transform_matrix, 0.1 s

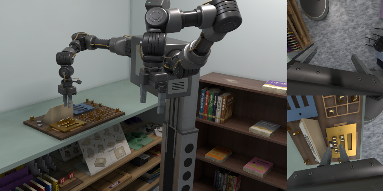R 446 -385 137, 0 0 -100, -48 88 0, 25. L 383 505 419, 0 0 -100, 0 100 0, 110. Base. Camera 888 1362 762, -46 -84 -30, -88 47 4
right matrix: -0.877 -0.480 0.005 0.446 -0.480 0.877 -0.001 -0.385 -0.004 -0.003 -1.000 0.137; gripper: 0.025
left matrix: -1.000 -0.001 -0.001 0.383 -0.001 1.000 0.000 0.505 0.001 0.000 -1.000 0.419; gripper: 0.110
base: 0.000 0.000 0.000

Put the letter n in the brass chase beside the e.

right matrix: -0.837 -0.547 -0.004 0.452 -0.547 0.837 0.001 -0.450 0.003 0.003 -1.000 0.156
left matrix: -1.000 0.000 0.000 0.383 0.000 1.000 0.001 0.504 0.000 0.001 -1.000 0.420
